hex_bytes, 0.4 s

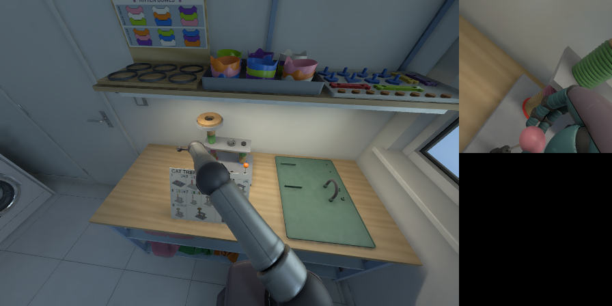R -171 709 687, 1 100 3, 7 -3 100, 26, tips 15 27 124, 24 68 125, 6 68 125, -10 43 56, -22 42 51. Base. Camera 863, 0 69 73, 100 0 0

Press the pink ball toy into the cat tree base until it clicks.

803807822800800800E24800800800800800800800800800800800800800800800800800800
